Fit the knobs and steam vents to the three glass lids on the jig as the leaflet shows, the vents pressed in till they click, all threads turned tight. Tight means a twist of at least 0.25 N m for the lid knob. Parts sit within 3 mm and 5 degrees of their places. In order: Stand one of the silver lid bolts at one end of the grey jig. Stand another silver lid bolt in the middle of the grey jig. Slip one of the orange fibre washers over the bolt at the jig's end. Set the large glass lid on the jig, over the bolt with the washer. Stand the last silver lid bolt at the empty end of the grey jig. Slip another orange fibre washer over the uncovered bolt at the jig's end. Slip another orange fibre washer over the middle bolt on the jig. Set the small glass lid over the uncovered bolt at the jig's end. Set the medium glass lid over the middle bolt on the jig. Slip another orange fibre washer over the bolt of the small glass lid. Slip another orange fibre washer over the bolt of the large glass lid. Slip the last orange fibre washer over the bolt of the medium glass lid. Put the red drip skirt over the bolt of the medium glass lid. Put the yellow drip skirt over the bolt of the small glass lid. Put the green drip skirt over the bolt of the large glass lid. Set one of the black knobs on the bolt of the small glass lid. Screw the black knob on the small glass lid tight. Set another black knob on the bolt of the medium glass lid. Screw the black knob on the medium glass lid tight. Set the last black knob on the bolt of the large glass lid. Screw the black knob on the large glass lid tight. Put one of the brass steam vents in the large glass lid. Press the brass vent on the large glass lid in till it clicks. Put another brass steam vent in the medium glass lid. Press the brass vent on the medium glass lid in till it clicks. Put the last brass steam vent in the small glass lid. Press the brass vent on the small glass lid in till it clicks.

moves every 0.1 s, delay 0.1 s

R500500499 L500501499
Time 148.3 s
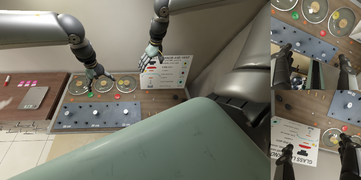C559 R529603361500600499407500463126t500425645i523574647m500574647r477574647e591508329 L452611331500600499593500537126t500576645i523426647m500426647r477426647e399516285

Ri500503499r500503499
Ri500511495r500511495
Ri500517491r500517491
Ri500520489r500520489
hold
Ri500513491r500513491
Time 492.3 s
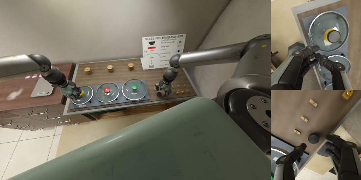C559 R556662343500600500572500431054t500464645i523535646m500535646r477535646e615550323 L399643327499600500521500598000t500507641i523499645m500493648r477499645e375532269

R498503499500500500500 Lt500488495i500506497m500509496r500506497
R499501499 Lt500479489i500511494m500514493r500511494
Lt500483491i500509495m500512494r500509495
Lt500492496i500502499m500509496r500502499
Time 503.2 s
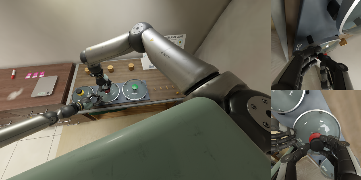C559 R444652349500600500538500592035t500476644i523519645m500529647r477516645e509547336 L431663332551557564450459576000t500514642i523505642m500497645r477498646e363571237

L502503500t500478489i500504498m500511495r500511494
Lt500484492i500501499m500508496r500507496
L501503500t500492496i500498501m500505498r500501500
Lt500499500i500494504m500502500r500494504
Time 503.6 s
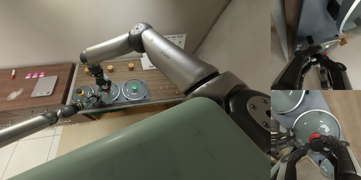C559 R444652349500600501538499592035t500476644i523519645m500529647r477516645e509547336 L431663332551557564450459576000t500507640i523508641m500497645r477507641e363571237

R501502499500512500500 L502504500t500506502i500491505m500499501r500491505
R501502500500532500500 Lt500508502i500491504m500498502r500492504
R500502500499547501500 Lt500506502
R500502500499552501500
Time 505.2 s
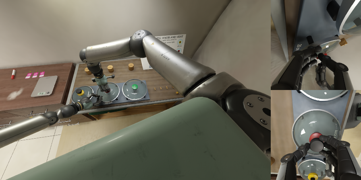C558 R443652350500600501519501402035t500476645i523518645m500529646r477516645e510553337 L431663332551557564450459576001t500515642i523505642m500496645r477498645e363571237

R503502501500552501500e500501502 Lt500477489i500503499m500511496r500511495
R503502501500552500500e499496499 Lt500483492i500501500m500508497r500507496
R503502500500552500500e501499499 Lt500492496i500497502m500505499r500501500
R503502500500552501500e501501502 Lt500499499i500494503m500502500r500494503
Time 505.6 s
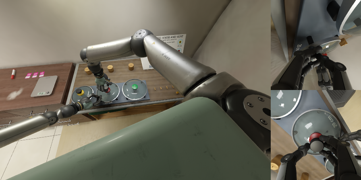C558 R443652350500600501444500417035t500476645i523518644m500529646r477516645e510552337 L431662332551557564450459576000t500508641i523508641m500497645r477507641e363571237

R503502500500552501500e502500501 Lt500506501i500491504m500498501r500491504
R503501500500552500500e500502500 Lt500507502i500491505m500497502r500492504
R503502500500552500500e501499499
R503502499500552501500e501497501 Lt500499500i500493504m500499501r500499501
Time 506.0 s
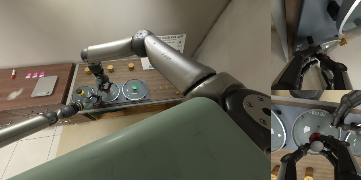C558 R444652350500600501402500480035t500476645i523518644m500529646r477516645e511553338 L431662332551557564450459576000t500512642i523506642m500497645r477500645e363571237

R503502499500552501500e501499501 Lt500488495i500498501m500505498r500506497
R502502499499551500500e499501499 Lt500478489i500503498m500510495r500511494
R502502499499552500500 Lm500510495
R501502499500552500500e502509499 Lt500489494i500499501m500506498r500503498
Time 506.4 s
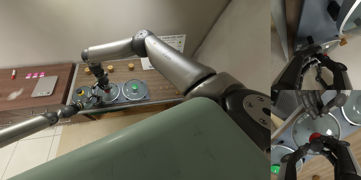C558 R444652350500600500416500555035t500476645i523518644m500529646r477516645e511553338 L431663332551558564450459576000t500509641i523507641m500497645r477503643e363571237

R502502499500541500500 Lt500497498i500495503m500504500r500496502
R502502499500520500500 Lt500504501i500492504m500500501r500492504
Lt500508502i500491504m500497502r500491504
Ri500494499 Lt500507502r500493503
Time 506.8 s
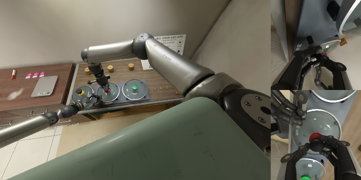C558 R444653349500600501458499591035t500476645i523518644m500529646r477516645e512557338 L431663332551557564450459576000t500509641i523506642m500496645r477504643e363571237

hold
Lt500493497i500497502m500503499r500503499
R502501500 Lt500482492i500501500m500508497r500509496
R502500500 Lt500478490i500503499m500511496r500511495
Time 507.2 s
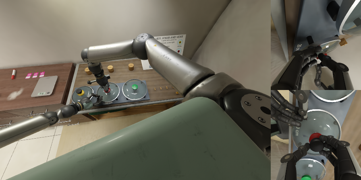C558 R444653349500600501459499591035t500476645i523518645m500529646r477516645e512557338 L431663332551557564450459576000t500514642i523506642m500496645r477498645e363571237

R502499500 Lt500483491m500509496r500508496
R502498500 Lt500491495i500498501m500506498r500501499
Lt500498499i500495503m500503500r500495503
R501498500 Lt500505501i500491504m500499501r500491504
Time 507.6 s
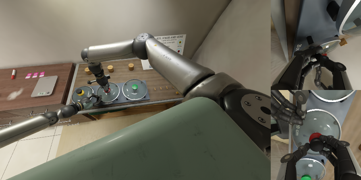C559 R444652349500600500459500591035t500476645i523518645m500529646r477516645e513556338 L431663332551557564450459576000t500507640i523508641m500496645r477508641e363571237

Lt500508503i500491505m500497503r500491505
Lm500497502r500494503
hold
Lt500495498i500495503m500501500r500502499
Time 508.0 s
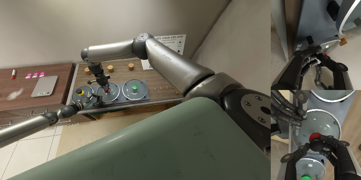C559 R444652349500600500458500591035t500476645i523518645m500529646r477516645e512556338 L431663331551557564450459576000t500514642i523506642m500496645r477499646e363571237

R502500500 L503503500t500484493i500499500m500507497r500508496
R502501500 Lt500477488i500503498m500511495r500511494
R502501500 Lt500482491i500502499m500509496r500508495
L502503500t500491496i500498501m500506498r500501499
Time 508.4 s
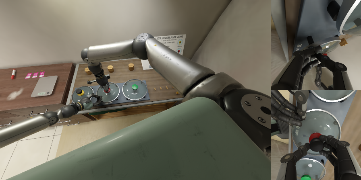C559 R444652349500600500458500591035t500476645i523518645m500528646r477516645e512556338 L431663331551558564450459576000t500509640i523507641m500497645r477504643e363571237

Lt500499500i500495503m500503500r500495503
L502504500t500505502i500491504m500500501r500491505
Rt500517494i500495498m500481494 Lt500508502i500491504m500497502r500491504
Rt500507498i500498499m500492498r500499499 Li500492504
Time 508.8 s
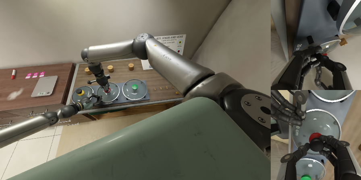C559 R444653349500600500458500591035t500476645i523518645m500528646r477516645e512557338 L431663331551557564450459576000t500509641i523506642m500496645r477504643e363571237

Rt500499500i500501500m500500501r500501500 Lm500497502
R501501500500499500500m500501500 Lt500495498i500496503m500502500r500502499
Rt500499500i500501500r500501500 Lt500484493i500500501m500507497r500508496
R502501500500497500500t500499500i500501500m500500499r500502500 Lt500478489i500503498m500511495r500512494
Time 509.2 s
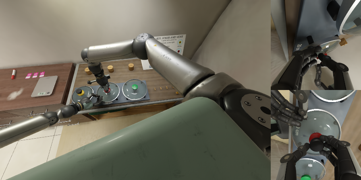C558 R444652349500600500458500591039t500474645i523519645m500530647r477516645e512556338 L431663331551557564450459576000t500515642i523505642m500497645r477498645e363571237

R502501500500493500500t500498500i500502500m500502500r500503500 L502503501t500482491i500502499m500509496r500509496
R502501500500478500500t500494500i500509501m500506500r500510501 Lt500491496i500498501m500506498r500502500
R501501500500460500500t500492500i500512501m500507500r500513501e497488499 L502503500t500498499i500494503m500503500r500495503
R501501501500450500500t500494500i500513501m500505500r500511501 Lt500505502i500491505m500499502r500491505
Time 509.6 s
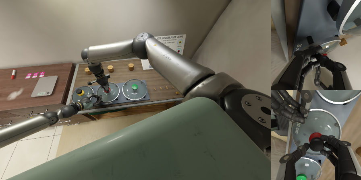C559 R444653349500600500444500583043t500472645i523523645m500532646r477520645e512556338 L431663332551557564450459576000t500508640i523508641m500496645r477508641e363571237

R501500501501448500500t500497500i500506501m500501500r500507501 Lt500508502i500491504m500497502r500491504
R501500501500449500500i500501500m500498500 Li500492504
R501501502500448499500r500502501e492485496 Lt500502501i500493504m500498502r500498501
R500501502500448500500i500499500m500497500 Lt500490496i500498502m500504499r500505498
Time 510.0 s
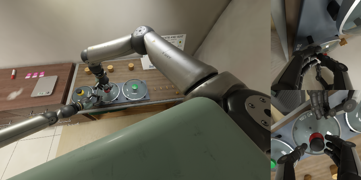C558 R444652350500600500402500521052t500467645i523533646m500536646r477530646e511549337 L431662331551557564450459576000t500514642i523505642m500496645r477499646e363571237

R500500500500449500500m500497500 Lt500480491i500503499m500509496r500510495
R500501500500448500500m500497500 Lt500479489i500503498m500511495r500511494
R500501500501449500500 Lt500487494i500501500m500507497r500505497
R500500500501449500500e497495498 Lt500495498i500496502m500504499r500498501
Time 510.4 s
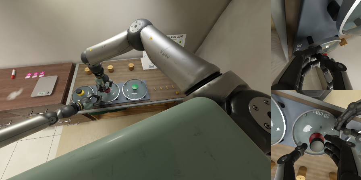C559 R444652350500600500416500446049t500467645i523532646m500533646r477531647e508543336 L431663331551557564450459576000t500508640i523507641m500497645r477506642e363571237

R500500501500448500500e498501498 Lt500502501i500493504m500501501r500493504
R500501500500448499500e497501498 L502504500t500508503i500490505m500498502r500490505
R499501500501449500500e498500499 Lm500497502
R499500499500449500500e498499499 Li500492504
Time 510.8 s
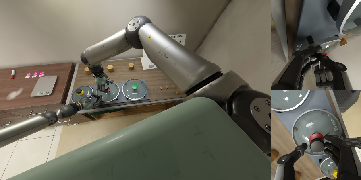C559 R444652351500600500478500403048t500467645i523532646m500532646r477532647e507542335 L431662331551557564450459576000t500511641i523506642m500497645r477502644e363571237

R501502499500449499500e498502499 Lt500496498i500496502m500502500r500501499
R500501499501448500500e499500499 L502504500t500485493i500501500m500507497r500508496
R500500499500448500500e499500499 Lt500478488i500503498m500511495r500511494
R501500499500449500500e500499500 Lt500482491i500502499m500509496
